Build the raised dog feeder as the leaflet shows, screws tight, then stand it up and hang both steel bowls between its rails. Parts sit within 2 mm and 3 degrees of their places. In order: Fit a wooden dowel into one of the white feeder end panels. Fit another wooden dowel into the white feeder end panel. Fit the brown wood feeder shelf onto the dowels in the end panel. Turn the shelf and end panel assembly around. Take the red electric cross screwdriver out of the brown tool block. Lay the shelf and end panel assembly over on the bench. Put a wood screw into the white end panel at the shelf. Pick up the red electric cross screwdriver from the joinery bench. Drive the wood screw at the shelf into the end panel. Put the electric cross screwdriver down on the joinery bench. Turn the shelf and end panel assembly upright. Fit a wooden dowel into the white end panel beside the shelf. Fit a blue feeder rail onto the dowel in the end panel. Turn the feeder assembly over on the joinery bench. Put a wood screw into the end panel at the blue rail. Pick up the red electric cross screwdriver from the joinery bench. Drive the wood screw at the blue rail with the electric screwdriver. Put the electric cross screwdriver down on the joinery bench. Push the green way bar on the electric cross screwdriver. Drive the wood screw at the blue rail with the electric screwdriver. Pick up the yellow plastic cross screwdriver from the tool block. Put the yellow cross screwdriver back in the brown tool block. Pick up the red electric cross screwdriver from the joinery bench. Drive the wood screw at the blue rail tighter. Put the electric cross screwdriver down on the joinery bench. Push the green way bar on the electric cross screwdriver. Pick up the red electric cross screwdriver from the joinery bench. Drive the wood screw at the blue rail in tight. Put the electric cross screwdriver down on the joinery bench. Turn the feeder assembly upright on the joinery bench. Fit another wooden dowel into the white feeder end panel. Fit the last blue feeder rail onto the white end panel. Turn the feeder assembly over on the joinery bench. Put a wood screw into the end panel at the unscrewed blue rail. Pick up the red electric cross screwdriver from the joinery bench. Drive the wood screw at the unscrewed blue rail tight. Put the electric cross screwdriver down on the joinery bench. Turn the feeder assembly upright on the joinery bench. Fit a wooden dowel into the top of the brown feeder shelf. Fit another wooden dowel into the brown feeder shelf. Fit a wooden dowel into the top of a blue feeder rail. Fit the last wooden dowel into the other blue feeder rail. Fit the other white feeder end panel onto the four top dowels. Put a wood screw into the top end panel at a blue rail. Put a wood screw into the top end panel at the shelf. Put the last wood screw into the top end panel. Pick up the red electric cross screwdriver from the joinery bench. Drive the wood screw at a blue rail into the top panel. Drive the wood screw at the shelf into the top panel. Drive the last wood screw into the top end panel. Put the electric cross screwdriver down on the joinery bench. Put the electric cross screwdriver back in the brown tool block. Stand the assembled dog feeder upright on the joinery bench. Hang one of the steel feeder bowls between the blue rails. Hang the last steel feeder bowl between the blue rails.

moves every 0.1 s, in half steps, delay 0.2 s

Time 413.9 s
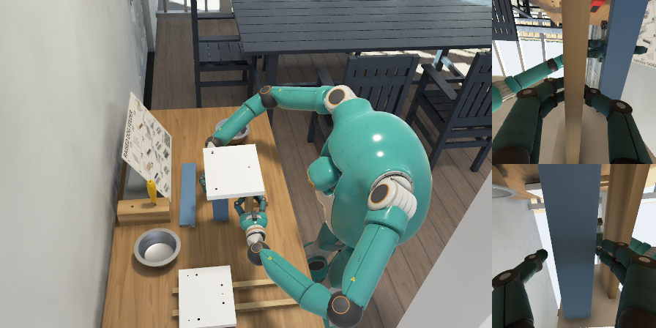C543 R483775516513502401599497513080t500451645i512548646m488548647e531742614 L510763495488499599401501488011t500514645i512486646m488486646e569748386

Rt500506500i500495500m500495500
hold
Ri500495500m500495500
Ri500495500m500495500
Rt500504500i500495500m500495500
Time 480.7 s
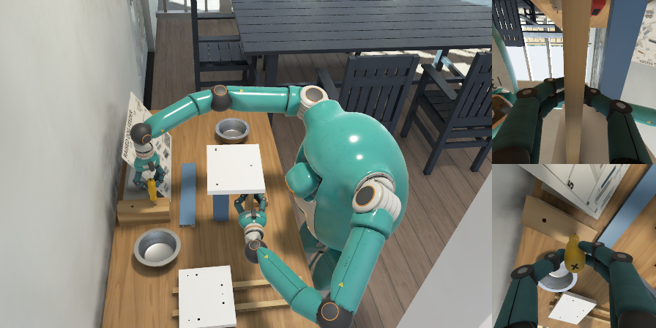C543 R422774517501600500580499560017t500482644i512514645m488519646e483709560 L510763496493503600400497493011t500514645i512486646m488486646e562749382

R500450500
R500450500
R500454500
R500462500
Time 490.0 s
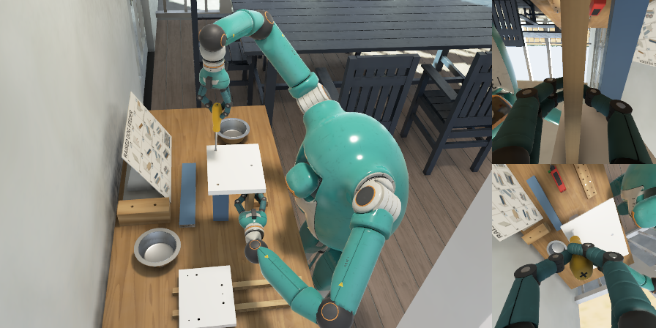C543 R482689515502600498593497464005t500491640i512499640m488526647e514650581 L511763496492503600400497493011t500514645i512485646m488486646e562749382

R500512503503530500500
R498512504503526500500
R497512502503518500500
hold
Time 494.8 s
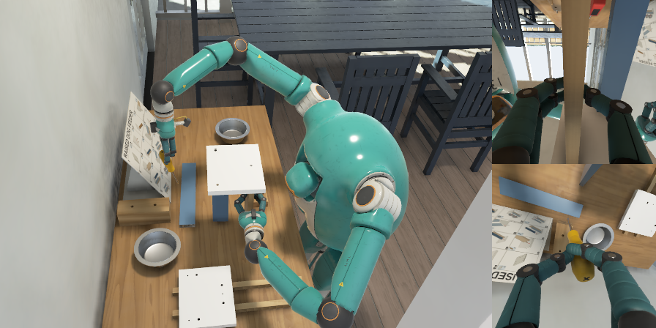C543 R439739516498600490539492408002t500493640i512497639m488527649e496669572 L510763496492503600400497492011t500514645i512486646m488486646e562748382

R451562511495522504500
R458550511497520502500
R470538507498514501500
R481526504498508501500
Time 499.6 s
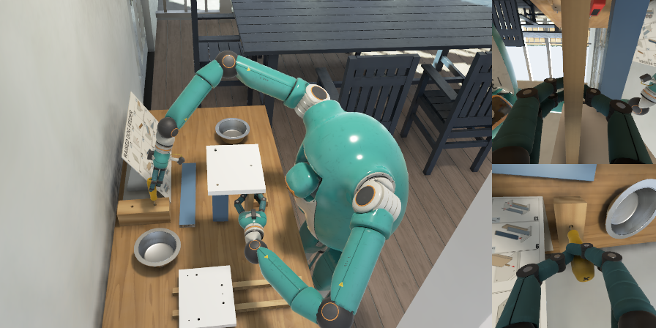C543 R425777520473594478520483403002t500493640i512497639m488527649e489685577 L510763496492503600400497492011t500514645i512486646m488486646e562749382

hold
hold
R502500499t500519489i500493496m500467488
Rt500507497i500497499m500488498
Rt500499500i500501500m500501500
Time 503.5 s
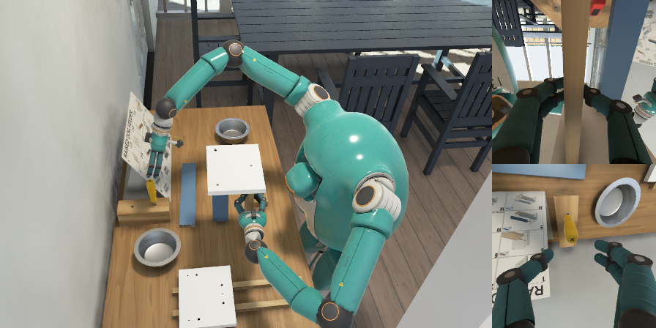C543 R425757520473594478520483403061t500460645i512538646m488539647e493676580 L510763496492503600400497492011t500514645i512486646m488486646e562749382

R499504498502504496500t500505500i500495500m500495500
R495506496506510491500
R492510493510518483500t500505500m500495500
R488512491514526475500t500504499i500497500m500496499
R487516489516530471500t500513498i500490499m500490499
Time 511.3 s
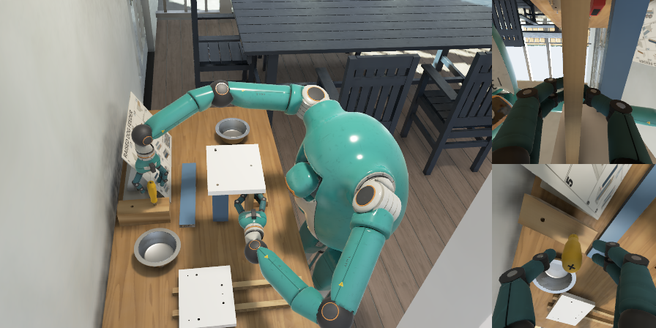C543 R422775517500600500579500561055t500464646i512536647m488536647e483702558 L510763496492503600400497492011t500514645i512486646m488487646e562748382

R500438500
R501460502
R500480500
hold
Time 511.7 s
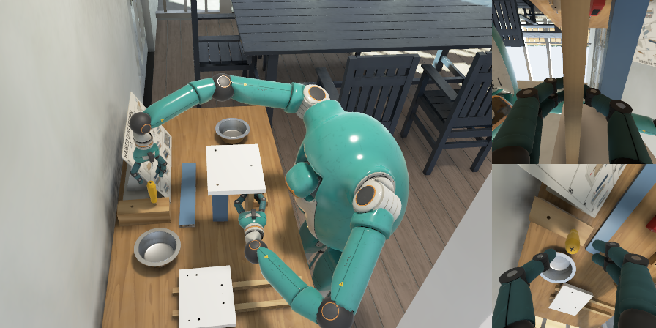C543 R422763517500600500579500561055t500464646i512536647m488536647e484696559 L510763496492503600400497492011t500514645i512486646m488487646e562748382

hold
hold
R506500508500490500500t500496500i500503500m500503500
R512498516502480499500
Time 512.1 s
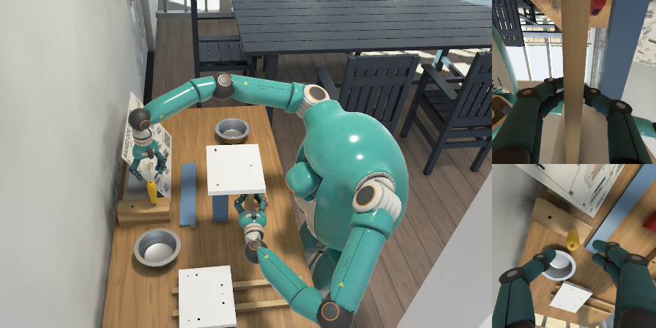C543 R422760517500600500579500561055t500464646i512536647m488536647e485695558 L510763496492503600400497492011t500514645i512486646m488487646e562748382

R520496527500466497500m500503500
R529496536502454496500
R532494544502448496500
R534494547502446496500e511476556
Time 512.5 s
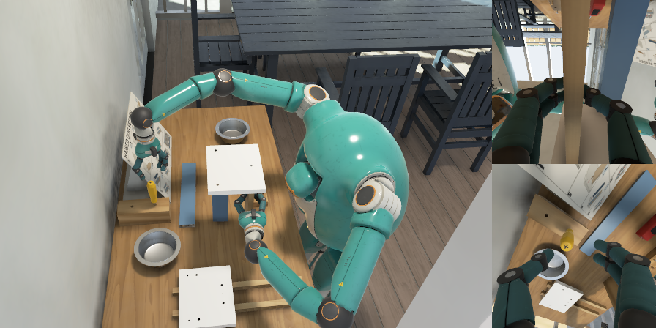C543 R425760521501600500569499572060t500460646i512538647m488538647e485693563 L510763496492503600400497492011t500514645i512486646m488487646e562748382

R534494547504444495500
R535496544504444495500
R535494544502444496500
R534494547502444496500
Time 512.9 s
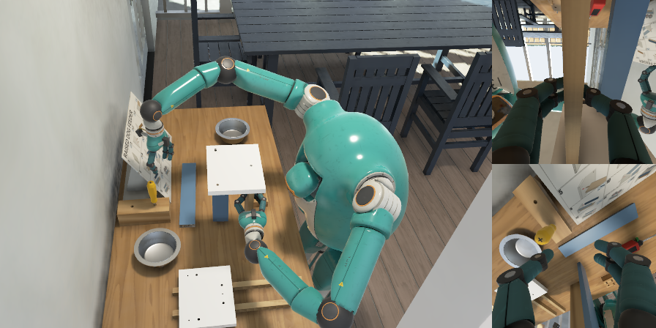C543 R432759530503600503535496594061t500460646i512538647m488539647e487688575 L510763496492503600400497492011t500514645i512486646m488487646e562749382

R536494546504444495500
R536496546504444495500
R536502543501444494500
R540512540502444493500e522494543
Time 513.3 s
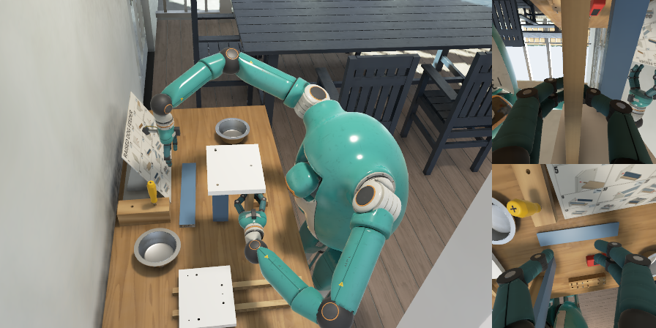C543 R439758540503600507493493600061t500460646i512538647m488539647e491686587 L510763496492503600400497492011t500514645i512486646m488487646e562749382

R548530539504444495500
R555546534504444495500
R559558533502444493500
R558558532502444493500
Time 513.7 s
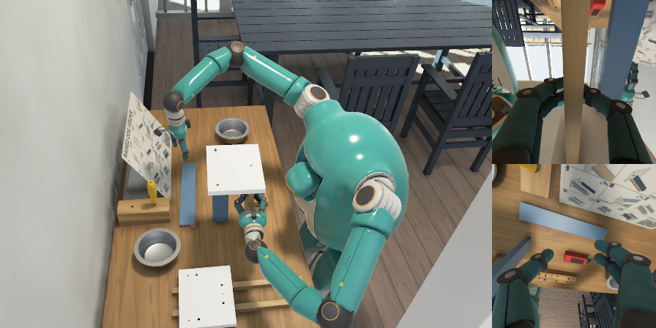C543 R448761549503599510452492588061t500460646i512538647m488539647e496685597 L510763496492503600400497492011t500514645i512486646m488487646e562748382

R558558532502444493500
R561560532502444493500
R561560532502444493500
R559558533502444493500e519512529
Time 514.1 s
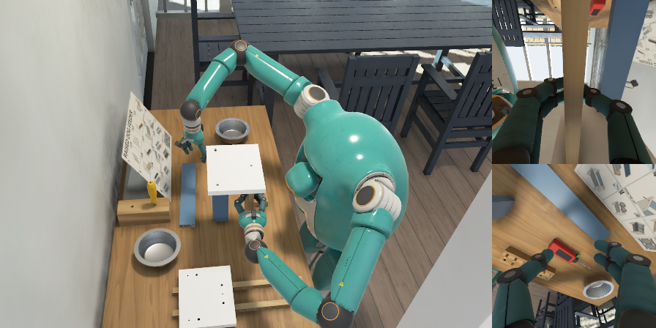C543 R462775557502599514417494556061t500460646i512538647m488539647e501690608 L510763496492503600400497492011t500514645i512486646m488487646e562748382

R559558533502444493500e517512527
R557556530501446494500e517516527
R550550528501454494500e514518522
R537536520500464497500e511510515
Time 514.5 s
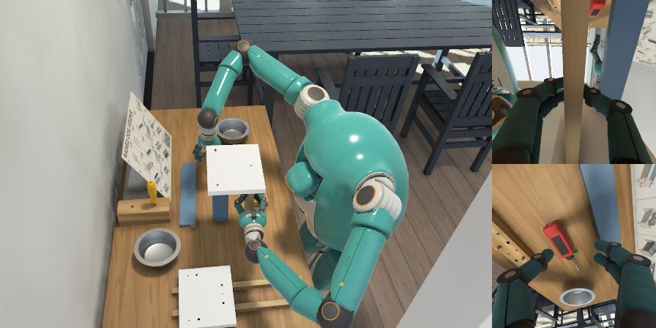C543 R474786564500599516402497521061t500460646i512538647m488539647e504692613 L510763496492503600400497492011t500514645i512486646m488487646e562748382

R527526513500476497500
R516516508502486499500
R509508506502494499500
hold
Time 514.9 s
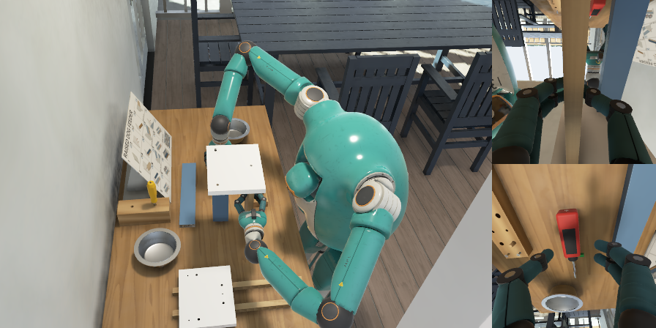C543 R482795568498599516400499493061t500460646i512538647m488539647e506695617 L510763496492503600400497492011t500514645i512486646m488487646e562749382

R500500500500498500500
hold
hold
hold
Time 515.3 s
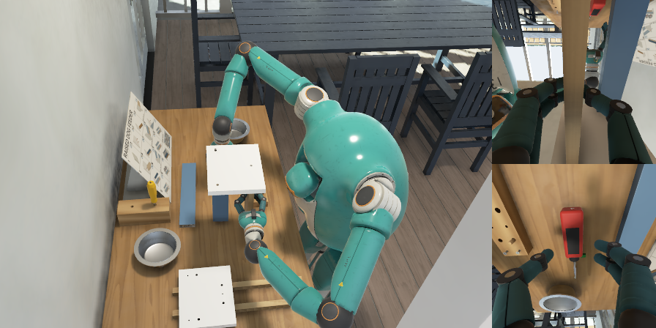C543 R483796569498599517401500490061t500460646i512538647m488539647e506696617 L510763496492503600400497492011t500514645i512486646m488487646e562749382

hold
R500514503
R500530507500502500500
R501548514
R500560517
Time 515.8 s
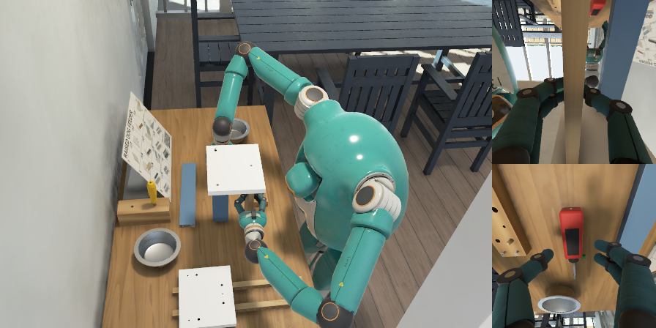C543 R483798569498599517401500490061t500460646i512538647m488539647e506696617 L510763496492503600400497492011t500514645i512486646m488487646e562749382

R502560516499500498500
R503548510
R499530506
R500516503
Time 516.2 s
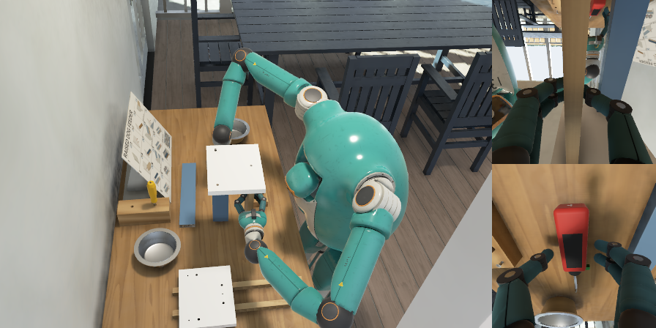C543 R483810573499599517400501490061t500460646i512538647m488539647e503702616 L510763496492503600400497492011t500514645i512486646m488487646e562749382

R500506500
hold
R500500500
hold
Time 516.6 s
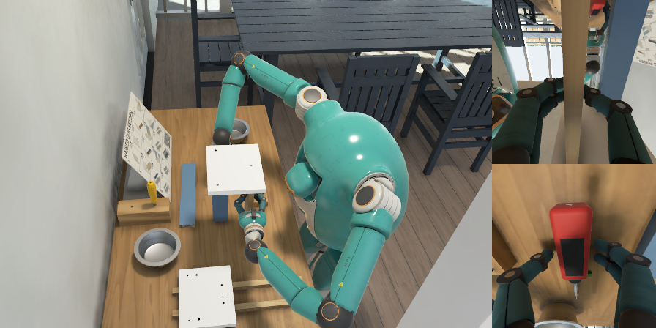C543 R483813573499599516400501490061t500460646i512538647m488539647e502704615 L510763496492503600400497492011t500514645i512486646m488487646e562749382

Rt500504500i500496500m500496500
Rt500505500i500495500m500495500
Rt500505500i500495500m500495500
Rt500505500i500494500m500495500
Rt500505500i500494500m500495500
Rt500505500i500494500m500495500
Rt500505500i500494500m500495500
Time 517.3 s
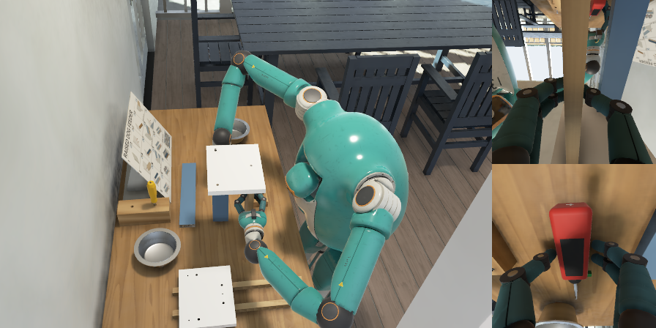C543 R483813573499599516400501490051t500465646i512533647m488534647e502704615 L510763496492503600400497492011t500514645i512486646m488487646e562749382

Rt500505500i500494500m500495500
Rt500505500i500494500m500495500
Rt500500499i500499499m500495500
Rt500508498i500493498m500495499
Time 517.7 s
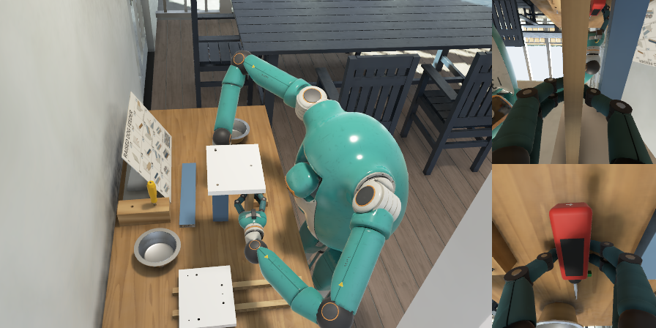C543 R483813573499599517400501490040t500470646i512527647m488528647e502704615 L510763496492503600400497492011t500514645i512486646m488487646e562749382

Rt500524492i500481494m500483495
Rt500537483i500471488m500473489
Rt500539479i500468486m500470487
Rt500539480i500467486m500469487
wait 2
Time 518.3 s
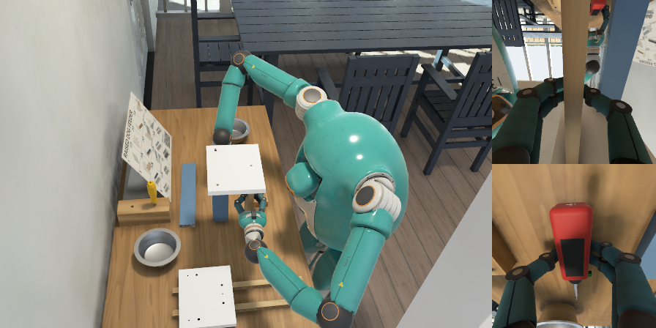C543 R483813573499599517400501490035t500473645i512526647m488526646e502705615 L510763496492503600400497492011t500514645i512486646m488487646e562749382

R500482500
R499458498
R498428491493502500500e529456519
R497402482484506499500
R495390469473508500500
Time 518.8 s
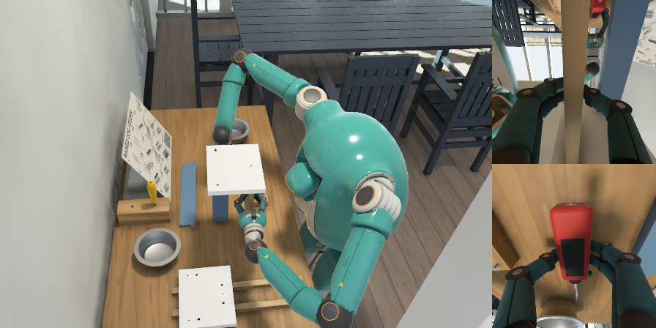C543 R483809573499599516400500490035t500474645i512526647m488526646e504702616 L510763496492503600400497492011t500514645i512486646m488486646e562749382

R495392459464510499500
R491390454457510499500
R489390451454512499500
R489392451454512499500
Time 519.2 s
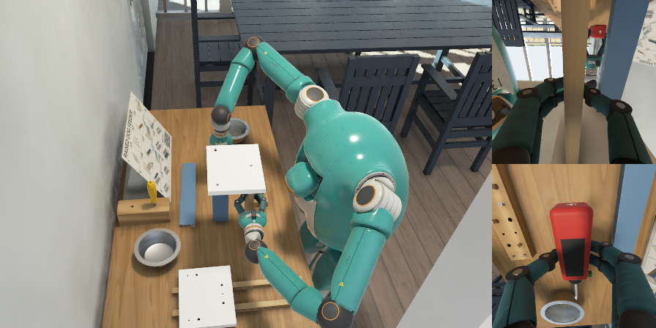C543 R482788567499600498400499496035t500474645i512526647m488526646e516693625 L510763496492503600400497492011t500514645i512486646m488487646e563748382

R491392450454512499500
R492394452454512499500
R491392450454512499500
R492394452454510499500
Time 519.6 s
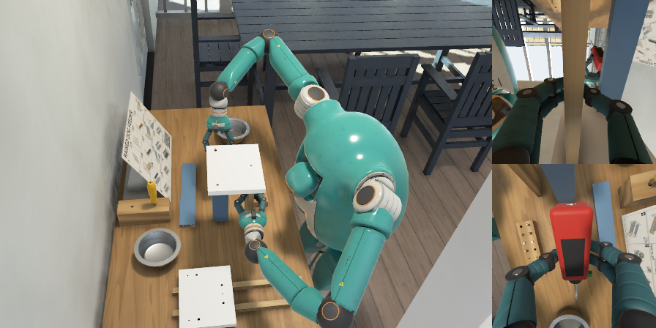C543 R480764555499594465400500505035t500474645i512526647m488526646e528690631 L510763496492503600400497492011t500514645i512486646m488487646e563748382

R493396453456510500500
R494394455457510502500
R497396455461508504500
R501396454460506507500
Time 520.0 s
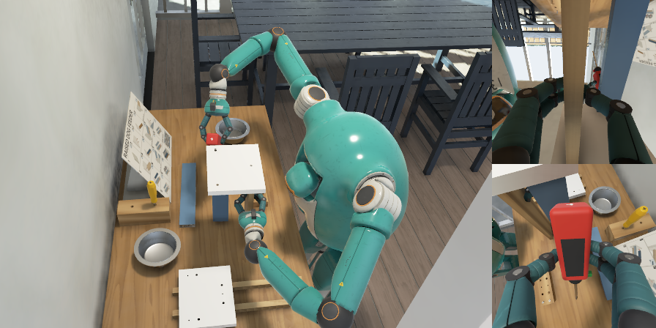C543 R478740544495577436401504512035t500474645i512526647m488526646e534689634 L510763496492503600400497492011t500514645i512486646m488487646e563748382

R506398451460506507500
R508396450462506508500
R511398450464506512500
R512400452464506512500
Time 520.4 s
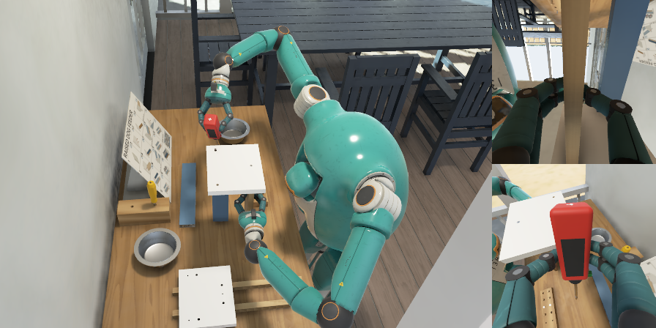C543 R478717533488555417401504516035t500474645i512526647m488526646e538688635 L510763496492503600400497492011t500514645i512486646m488487646e563748382

R512406452465504510500
R509420458470504510500
R509440468478502507500
R506458481485502503500
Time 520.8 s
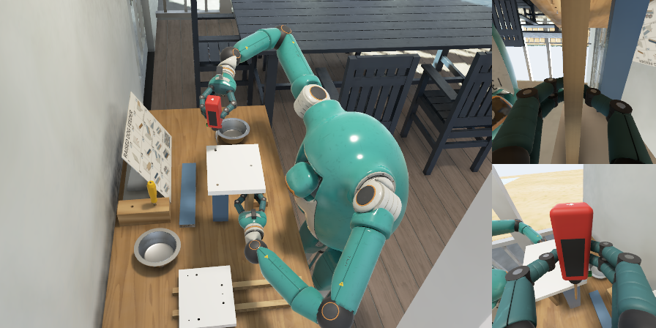C543 R481695522481530406402501520035t500474645i512526647m488526646e538687635 L510763496492503600400497492011t500514645i512486646m488487646e563748382

R502476489491502502500
R501488494494500502500
hold
hold
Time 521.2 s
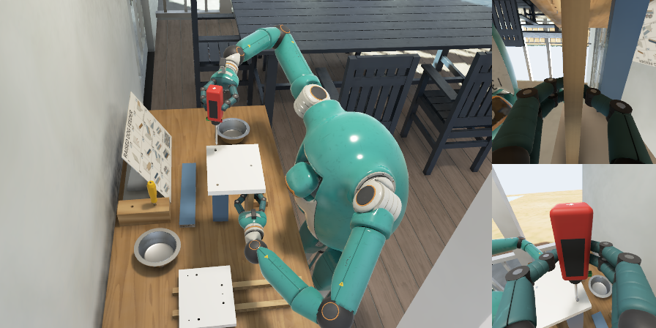C543 R482686517479518404402500522035t500474645i512526647m488526646e537687634 L510763496492503600400497492011t500514645i512486646m488487646e563748382

hold
hold
hold
hold
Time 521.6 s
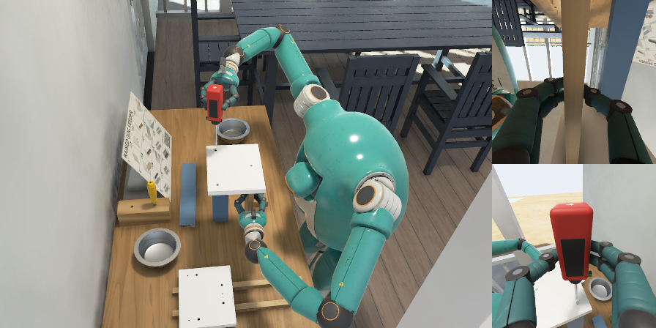C543 R482685517479517404402500521035t500474645i512526647m488526646e537687634 L510763496492503600400497492011t500514645i512486646m488487646e563748382

R502500499
R502504499
R502510499
R503512500501500502500
R503512500
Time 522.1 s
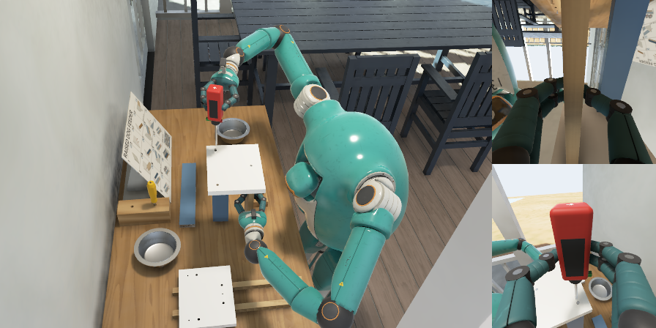C543 R482686517479517404402500521035t500474645i512526647m488526646e537687634 L510763496492503600400497492011t500514645i512486646m488487646e563748382

R500508500
R500504500
R500502500
hold
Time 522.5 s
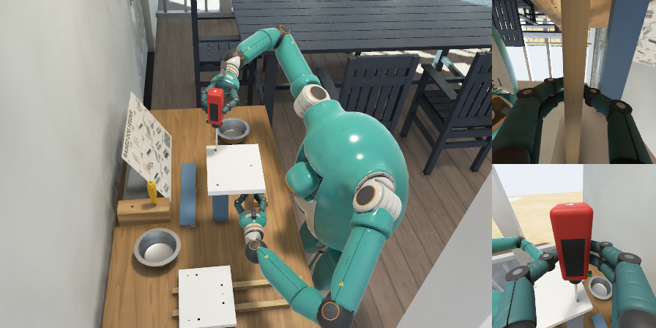C543 R482688517479517404402499521035t500474645i512526647m488526646e537687634 L510763496492503600400497492011t500514645i512486646m488487646e563748382

hold
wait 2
R500500500
R500504500
R500508500
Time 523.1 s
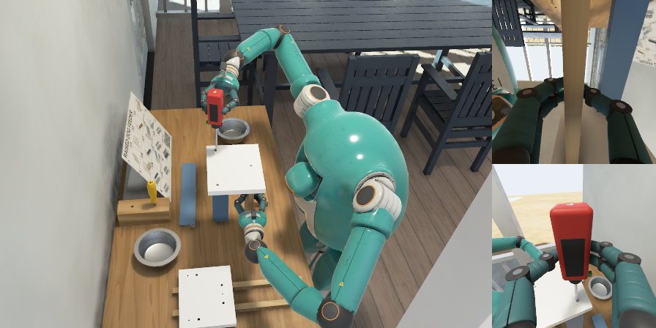C543 R482689517479517404402499521035t500474645i512526647m488526646e537687634 L510763496492503600400497492011t500514645i512486646m488487646e563748382

R501514502
R501518502
R501526502500500500500
R502530499
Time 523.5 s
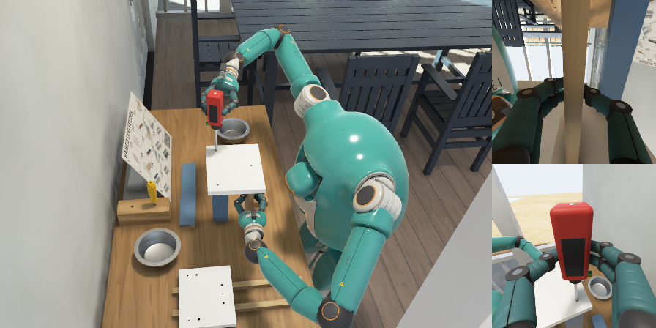C543 R482690517478516404402499522035t500474645i512526647m488526646e537687635 L510763496492503600400497492011t500514645i512486646m488487646e563748382

R500532497
R500530497
hold
hold
